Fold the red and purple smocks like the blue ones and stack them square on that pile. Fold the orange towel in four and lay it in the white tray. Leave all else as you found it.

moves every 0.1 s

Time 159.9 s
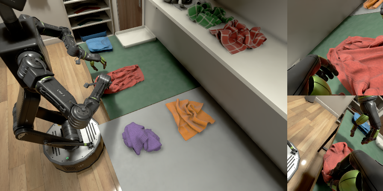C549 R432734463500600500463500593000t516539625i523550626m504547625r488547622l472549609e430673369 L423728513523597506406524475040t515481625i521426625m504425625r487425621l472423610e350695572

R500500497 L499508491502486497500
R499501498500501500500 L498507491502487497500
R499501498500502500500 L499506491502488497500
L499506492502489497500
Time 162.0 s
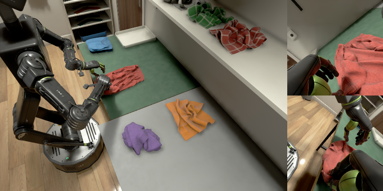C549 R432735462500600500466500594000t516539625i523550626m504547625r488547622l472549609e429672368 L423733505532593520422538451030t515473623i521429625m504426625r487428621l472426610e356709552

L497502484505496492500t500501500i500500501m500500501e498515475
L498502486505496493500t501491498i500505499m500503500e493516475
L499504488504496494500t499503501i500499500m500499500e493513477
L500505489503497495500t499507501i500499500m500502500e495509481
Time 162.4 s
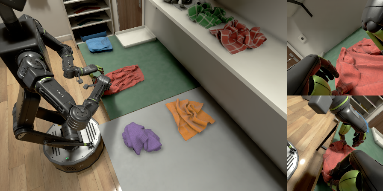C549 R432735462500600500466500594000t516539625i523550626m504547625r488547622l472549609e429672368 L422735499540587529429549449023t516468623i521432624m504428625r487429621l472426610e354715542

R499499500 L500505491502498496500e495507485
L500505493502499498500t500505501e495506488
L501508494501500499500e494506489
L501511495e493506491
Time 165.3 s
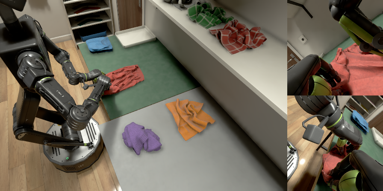C549 R432735462500600500466500594000t516539625i523550626m504547626r488547622l472549609e429672368 L429742498542585532432553449009t515471624i521445625m504449625r487449622l472448609e349719534

Li500505500m500505500r500504500
Li500505500
Li500505499
Lt500495499i500502499m500502499
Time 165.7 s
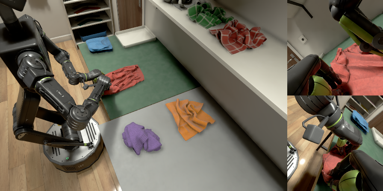C549 R432735462500600500466500594000t516539625i523550626m504547626r488547622l472549609e429672368 L429742498542585532432553449004t515471624i521451625m504453626r487453622l472451609e349719534

Lt501485497i499506498m501504498
Lt502476493i499509496m501506497
Lt502476491i499511495m501506496
Li499511495
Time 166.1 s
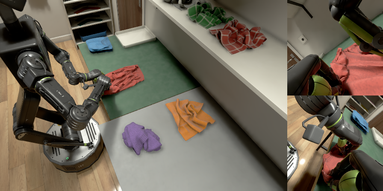C549 R432735462500600500466500594000t516539625i523550626m504547626r488547622l472549609e429672368 L429742498542585532432553449000t516462623i521453624m505453626r487453622l472451609e349719534

Lt502480492
hold
Lt502479492
Li498512494
hold
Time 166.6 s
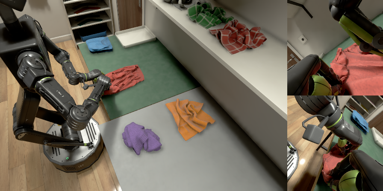C549 R432735462500600500466500594000t516539625i523550626m504547626r488547622l472549609e429672368 L429742498542585532432553449000t516461623i521453625m505452626r487453622l472451609e349719534

L499498501t502479491i498513494
R499497501 L499495501499500500500
R500495501 L500491502499501501500
R502493502 L500486504499502502500
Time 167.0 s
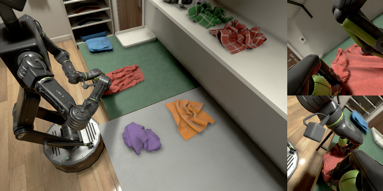C549 R432735462500600500466499594000t516539625i523550626m504547626r488547622l472549609e429672368 L429740498542585531431552449000t516461623i523454624m505452626r487453622l472451609e349719535

R503491502499501500500 L500482505498503502500
R503490503 L499482506498503503500
R503491503500501500500 L498483507498504503500
R504491503 L497484508498504502500e502494514
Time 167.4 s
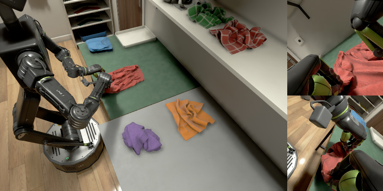C549 R434731463500600500467500594000t516539625i523550626m504547625r488547622l472549609e430671369 L429733500539588526427547451000t516461623i523454624m505452626r487453622l472451609e350718539

R505490503500502499500 L497485509498505502500
R505490503501502498500 L496487511498506503500
R505490503501502498500 L495488512498506503500
R506490504501502497500 L494488514499507503500
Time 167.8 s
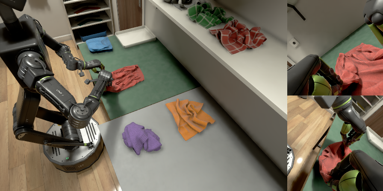C549 R437727464502600501470500595000t516539625i523550626m504547625r488547622l472549609e431670369 L428728504538590520421543456000t516461623i523454624m505452626r487453622l472451609e349715546

R506491504501502497500 L494489515499508503500
R505491504501502497500 L493491515498508503500
R505492503501503496500 L493493514498507503500
R504494502 L495494511499505502500
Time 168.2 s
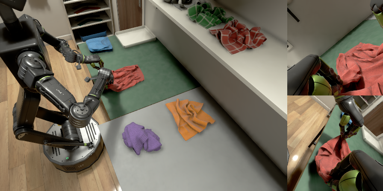C549 R440724466507600502473500596000t516539625i523550626m504547626r488547622l472549609e431669369 L425724511535592514414538465000t516461623i523454624m505452626r487453622l472451609e345711556

R502495502500501498500 L496496508500503501500
L497498504500502500500
hold
hold
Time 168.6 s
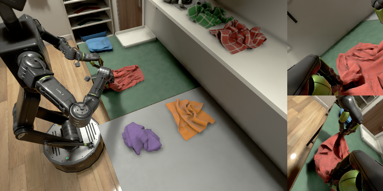C549 R441723466508600502474500597000t516539625i523550626m504547626r488547622l472549609e431669369 L424723512535593513413538468000t516461623i523454624m505452626r487453622l472451609e343709559

hold
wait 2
R503494502500501499500 L502493504500501501500
R507487505501502499500 L506487508499502502500e509491509
R512480508502503498500 L509480512499503502500e512486513
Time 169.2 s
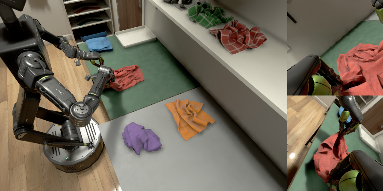C549 R443720467509600503475500597000t516539625i523550626m504547626r488547622l472549609e432668370 L426721514534593512412536469000t516461623i523454624m505452626r487453622l472451609e345708561

R515475510502504497500 L511475514499504502500
R517473510502504497500 L513472515499505503500
R517473510502504497500 L513472515499505502500
R516472510503504497500 L513472515499505501500
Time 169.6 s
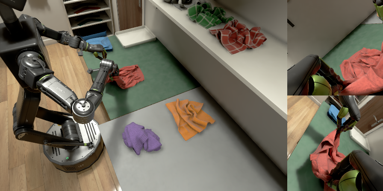C549 R451710471513599505481497598000t516539625i523550626m504547626r488547622l472549609e435666372 L431709520531595508409532475000t516461623i523454624m505452626r487453622l472451609e350700567

R516472510503504497500e508491509 L512473515499505501500
R516473510502504497500e508491508 L512472514500505501500
R516473510502504497500e508492510 L513472515500505501500
R516472510503504497500 L513472515500504500500
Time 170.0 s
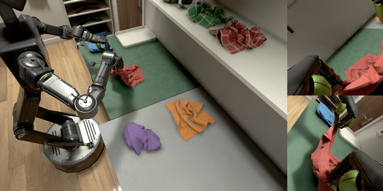C549 R459698476518598508487494599000t516539625i523550626m504548626r488547622l472549609e438662376 L437698526530595506406530483000t517461623i523454624m505452626r487453622l472451609e355692572

R515472510503503497500 L512472514501504499500
R515473509503504496500 L512473514501505498500
R515472510503504496500 L512472514502504498500
R515472510502504496500 L512472515503504497500
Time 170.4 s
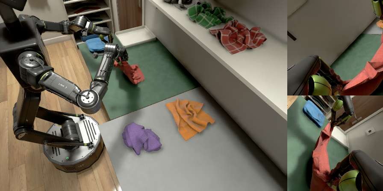C549 R466686480523597511492490599000t516539625i523550626m504548626r488547622l472549609e441659380 L443686532532595506406532489000t517461623i523454624m505452626r487453622l472451609e358685576

R515472510503504496500 L512472514503504497500e506482508
R515472509503504496500 L512473514503503497500e506482507
R515472509503504496500 L512472513503503496500
R515472509503504496500 L513472513503503496500
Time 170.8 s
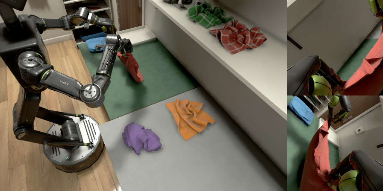C549 R474674485529595514497486599000t516539625i523550626m504548626r488547622l472549609e444656385 L450674539537593508407537496000t517461623i523454624m505452626r487453622l472451609e361678579

R515472509503504497500 L513472512504503497500
R516472509503504497500 L514472511504503497500
R515472509503504496500 L514472510503503497500
R515472508503505496500 L514472509503503497500
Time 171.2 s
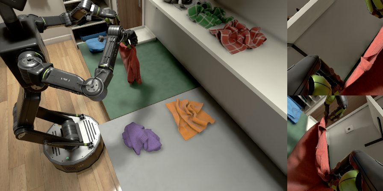C549 R481662489534593516503482598000t516539625i523550626m504548626r488547622l472549609e447651391 L457662544541591511409541503000t517461623i523454624m505452626r487453622l472451609e365671579

R515472508504505497500e504488511 L514471510504503497500
R515471508504504497500e504487512 L515471510504503497500
R515472508503504497500e504487514 L515472508504503498500e507492499
R514475507503504497500 L513475507504502498500e511483497
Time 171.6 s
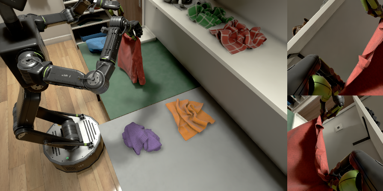C549 R489650493539590518508477597000t516539625i523550626m504548626r488547622l472549609e448646397 L464650548545588514411544510000t517461623i523454624m505452626r487453622l472451609e370664578

R511478506503503497500 L511478506503501498500
R508483504502502498500 L508483505502501498500
R505487502502502498500 L505488503
R501493501501501499500 L502493502501500499500
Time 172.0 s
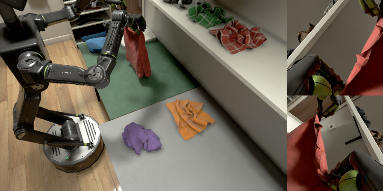C549 R493643495542588520511473596000t516539625i523550626m504548626r488547622l472549609e449643400 L468643551547587516412545512000t516461623i523454624m505452626r487453622l472451609e373658577

hold
R499499500
hold
hold
